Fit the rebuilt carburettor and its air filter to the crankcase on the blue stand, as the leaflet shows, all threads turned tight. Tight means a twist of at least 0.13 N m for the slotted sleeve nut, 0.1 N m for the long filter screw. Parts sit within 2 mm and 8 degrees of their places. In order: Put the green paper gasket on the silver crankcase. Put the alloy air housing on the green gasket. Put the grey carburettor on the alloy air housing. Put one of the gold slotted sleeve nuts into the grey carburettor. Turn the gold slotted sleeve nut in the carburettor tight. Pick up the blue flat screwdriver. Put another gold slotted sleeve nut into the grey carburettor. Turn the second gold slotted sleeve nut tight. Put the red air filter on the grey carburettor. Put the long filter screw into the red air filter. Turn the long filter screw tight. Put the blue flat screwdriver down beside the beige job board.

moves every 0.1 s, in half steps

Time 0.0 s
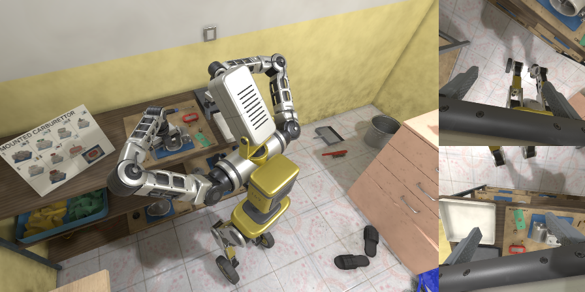C550 R498681457500600500424500435110e563639488 L442695410500600500576500565110e435634339

R500500500500500500460
R495510504500500500460
R491528511500500500464
R481552518501500502500
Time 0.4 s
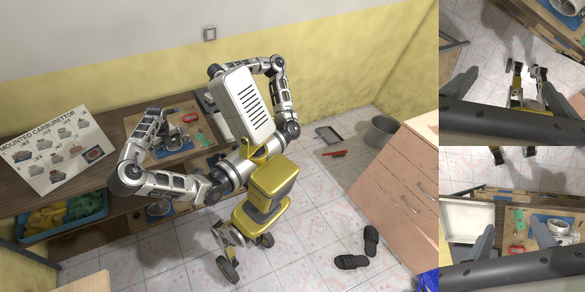C550 R497685459500600500424500435060e562641488 L442695410500600500576500565110e435634339

R474576528503500503500
R467596533501500504500e486538520
R463604537501500504500
R463608537504500505500
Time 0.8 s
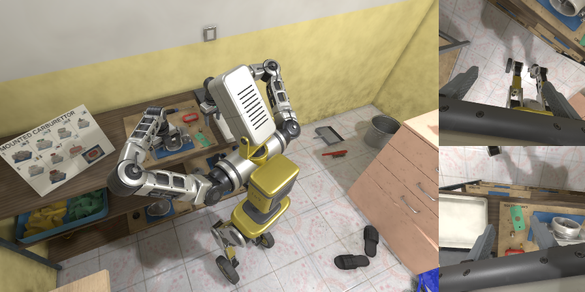C550 R490703465498600501424499435060e558649493 L442695410500600500576500565110e435634339

R463610537505500506500
R464610535504500507500
R464610535502500506500e475548511
R467608533504500505500
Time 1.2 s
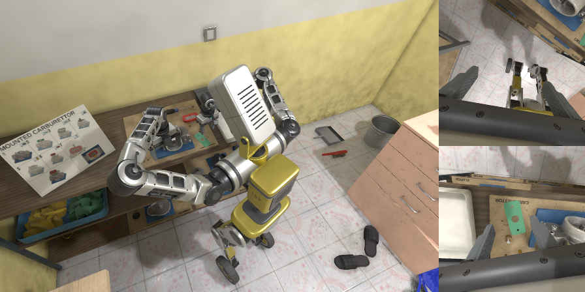C550 R482731474494600504424498435060e553660496 L442695410500600500576500565110e435634339

R472602529504500505500
R480584520
R491560511
R495534504
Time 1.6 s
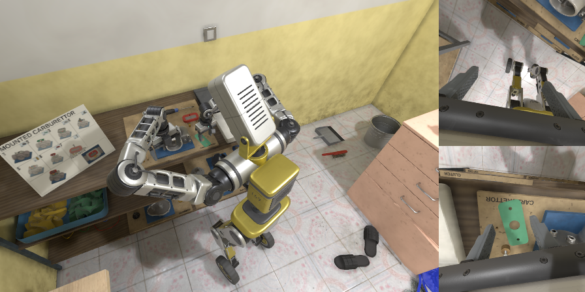C550 R478747478492600505424497435060e548670497 L442695410500600500576500565110e435634339

hold
hold
hold
hold
R500512500
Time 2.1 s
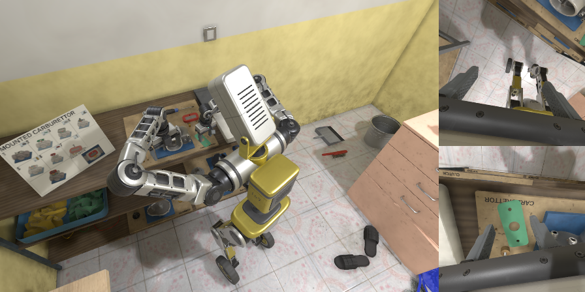C550 R478748478492600505424497435060e548671497 L442695410500600500576500565110e435634339

R498526501500500503500
R497536503
R497538503
R498534501
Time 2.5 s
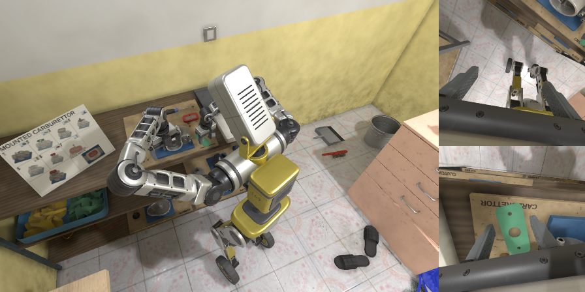C550 R478755478491599505424496435060e547675497 L442695410500600500576500565110e435634339

R498524501
R498512501
hold
hold
R500502500500500500494
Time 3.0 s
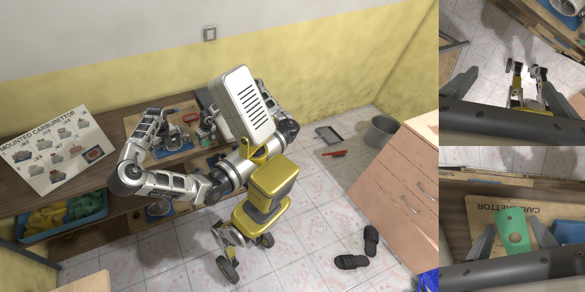C550 R477758478491599505424496435060e546677497 L442695410500600500576500565110e435634339

hold
hold
R500500500498500501494
hold
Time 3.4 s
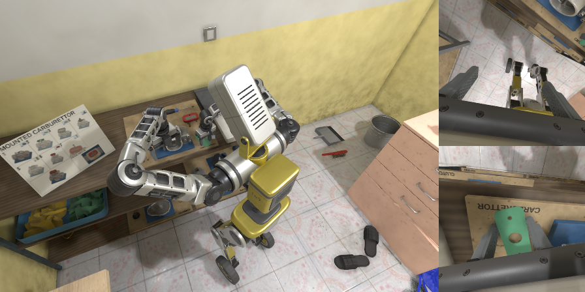C550 R477758478491599505424496435048e546677497 L442695410500600500576500565110e435634339

R500502500500500500494
hold
R500502500500500500494
R500492500
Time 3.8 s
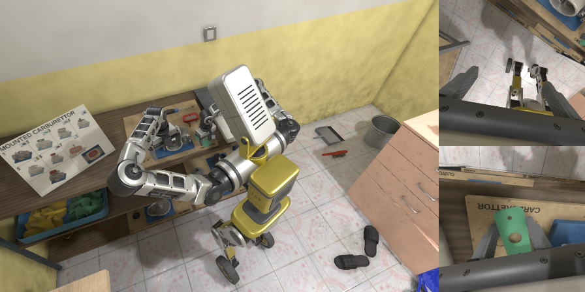C550 R477758478491599505424496435048e546677497 L442695410500600500576500565110e435634339

R500478500500504500500
R507458502498520501500
R520440502496546501500e527458504
R532432504493568501500
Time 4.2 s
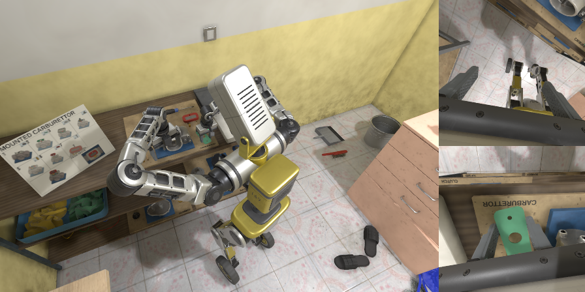C550 R479749478491599505414495449048e549671498 L442695410500600500576500565110e435634339

R544436505490580501500
R549444506490586501500
R549452506492588499500
R548458507492588499500e548470501
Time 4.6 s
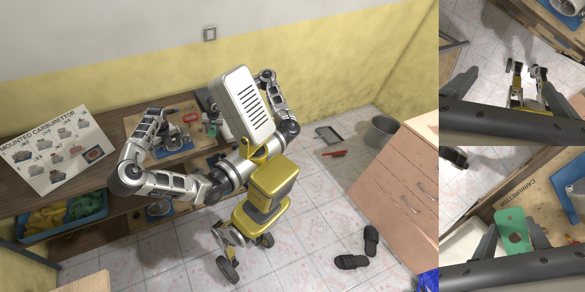C550 R490737480493600504401493510048e560664499 L442695410500600500576500565110e435634339

R548462507493588498500e546470498
R549464506493588498500e548476498
R549466506494588500500e550480497
R549466506494590500500e550480494
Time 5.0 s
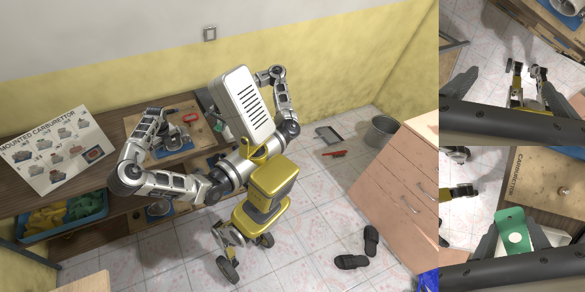C550 R500728481495600502429495570048e571659498 L442695410500600500576500565110e435634339

R549466506495590497500e549480493
R553464507495588497500e552482490
R556464508496588498500
R562464508497586497500
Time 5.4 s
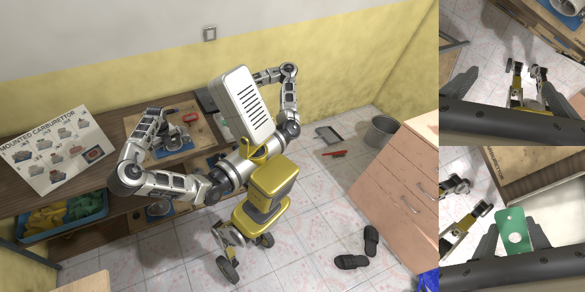C550 R512721482497600501488499599048e583655496 L442695410500600500576500565110e435634339

R567462509497584497500
R562466508497570497500
R546474505499546498500
R528484502499526498500
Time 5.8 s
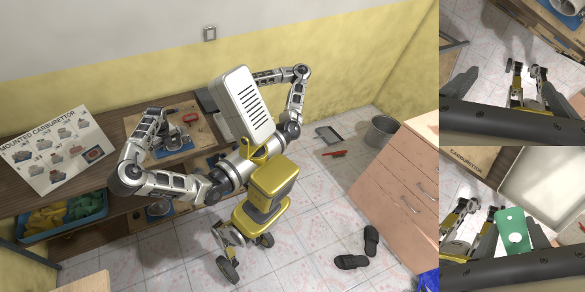C550 R525713484499600500538500593048e597656493 L442695410500600500576500565110e435634339

R511494501
R503500500e502492496
Re500492497
hold
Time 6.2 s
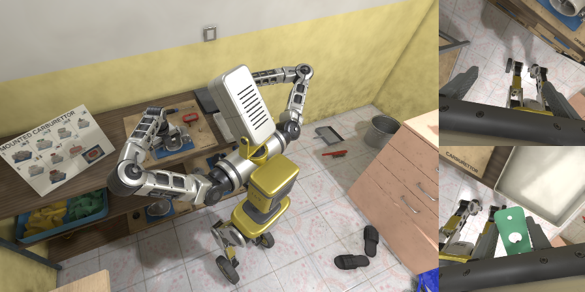C550 R526713484499600500542500591048e598655493 L442695410500600500576500565110e435634339

hold
B501500503
B503500510
B506500521
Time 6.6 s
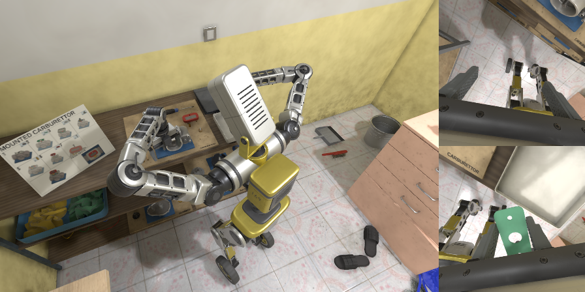C550 R525713484499600500541500591048e596655494 L442695409500600500575500566110e435634338

B509500533
R497500500 B512501543
L499500498 B515501552
R497500500 B518501560
